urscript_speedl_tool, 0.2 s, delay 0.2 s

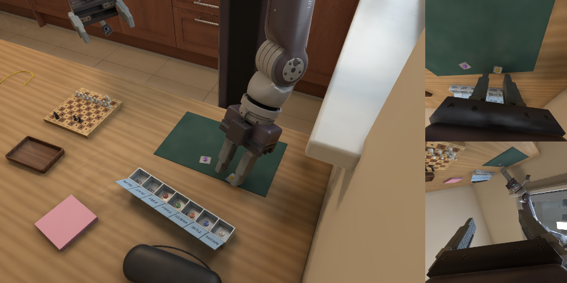R -235 331 649, 51 7 -86, 86 -9 50, 94. L 33 473 353, -33 89 -31, 69 1 -73, 32. Camera 500, 0 74 68, 100 0 0

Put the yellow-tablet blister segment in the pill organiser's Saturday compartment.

speedl(in_tool([0.000, 0.000, 0.000, 0.00, 0.00, 0.00]), a=5) # right
rq_move(0) # right
speedl(in_tool([0.003, -0.002, 0.004, 0.00, 0.00, 0.00]), a=5) # left
rq_move(167) # left
